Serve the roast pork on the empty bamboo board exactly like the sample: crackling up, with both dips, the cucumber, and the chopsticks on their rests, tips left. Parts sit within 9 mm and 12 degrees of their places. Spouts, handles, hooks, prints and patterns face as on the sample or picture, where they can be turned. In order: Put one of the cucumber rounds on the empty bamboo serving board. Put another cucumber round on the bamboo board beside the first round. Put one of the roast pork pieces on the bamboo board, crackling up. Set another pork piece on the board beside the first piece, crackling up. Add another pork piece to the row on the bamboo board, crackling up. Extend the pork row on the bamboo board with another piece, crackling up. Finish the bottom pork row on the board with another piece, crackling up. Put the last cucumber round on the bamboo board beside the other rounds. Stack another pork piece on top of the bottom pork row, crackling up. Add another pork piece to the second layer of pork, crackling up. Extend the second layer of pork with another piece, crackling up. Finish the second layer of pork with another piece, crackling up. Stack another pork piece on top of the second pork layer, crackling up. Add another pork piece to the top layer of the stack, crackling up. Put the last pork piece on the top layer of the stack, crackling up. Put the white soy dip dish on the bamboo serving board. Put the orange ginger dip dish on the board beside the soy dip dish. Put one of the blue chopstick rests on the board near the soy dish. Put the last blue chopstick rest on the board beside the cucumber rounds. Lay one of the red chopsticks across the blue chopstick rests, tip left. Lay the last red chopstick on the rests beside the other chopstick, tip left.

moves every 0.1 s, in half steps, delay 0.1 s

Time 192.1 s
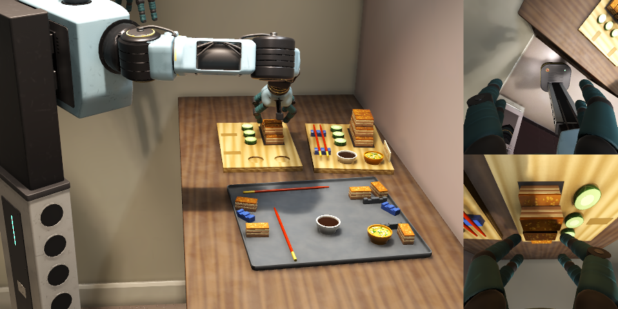C525 R532677694495581558400500493058t519463631i519537631m481536631r481463631e523606591 L434615725500600500564500424112t519566631i519434631m481434631r481566631e360573741

R529446459497518501500
R549454434494532501500
R567468415492542502500e489474437
R580482397490550501500
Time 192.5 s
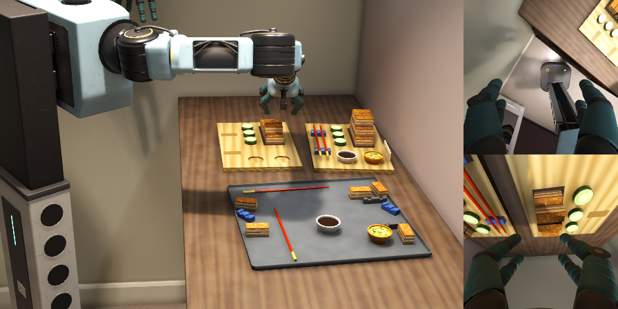C525 R539669686503582557400499506058t519463631i519537631m481537631r481463631e522602584 L434615725500600500564500424112t519566631i519434631m481434631r481566631e360573741

R590492387489556502500
R592498383488558504500
R593500382488560504500
R593500382488558504500e484498458
